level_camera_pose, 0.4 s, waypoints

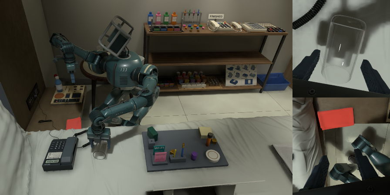R -442 735 1195, -1 100 -1, -33 1 94, 50. L -211 905 793, 0 100 5, 100 0 -4, 79. Base. Camera 1547, 2 59 81, 100 -4 0
R389684549499600499467501594050 L447726448500600505600500496079 B500500500

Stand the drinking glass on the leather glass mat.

L447734448
